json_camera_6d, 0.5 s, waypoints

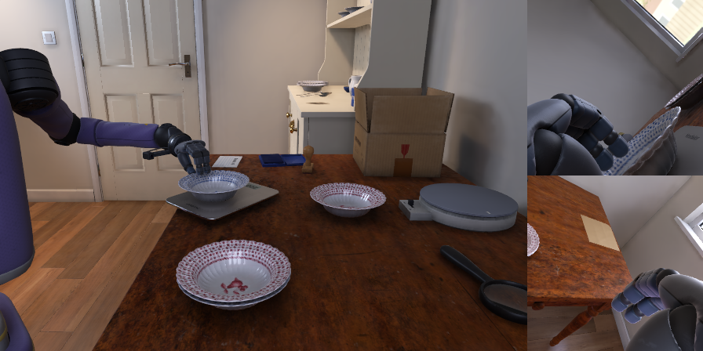R -403 -95 430, 0 95 31, 69 22 -69, 83, tips 17 -11 104, 26 92 107, 7 92 107. L -152 -4 906, 45 84 -31, -44 51 74, 25, tips 17 -21 105, 26 -62 106, 7 -62 106. Camera 331, 0 -95 -31
{"right": {"position": [-0.403, -0.095, 0.430], "rotation": [0.720, -0.214, 0.660, 0.694, 0.221, -0.685], "gripper": 0.083, "thumb": [0.017, -0.011, 0.104], "index": [0.026, 0.092, 0.107], "middle": [0.007, 0.092, 0.107]}, "left": {"position": [-0.152, -0.004, 0.906], "rotation": [-0.776, 0.194, -0.601, -0.445, 0.507, 0.739], "gripper": 0.025, "thumb": [0.017, -0.021, 0.105], "index": [0.026, -0.062, 0.106], "middle": [0.007, -0.062, 0.106]}}

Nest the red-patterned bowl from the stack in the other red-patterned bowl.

{"right": {"position": [-0.403, -0.095, 0.430], "rotation": [0.720, -0.215, 0.660, 0.694, 0.220, -0.685], "gripper": 0.083, "thumb": [0.017, -0.011, 0.104], "index": [0.026, 0.092, 0.107], "middle": [0.007, 0.092, 0.107]}, "left": {"position": [-0.164, -0.032, 0.910], "rotation": [-0.775, 0.194, -0.602, -0.455, 0.490, 0.744], "gripper": 0.048, "thumb": [0.017, -0.008, 0.106], "index": [0.026, -0.071, 0.106], "middle": [0.007, -0.072, 0.106]}}
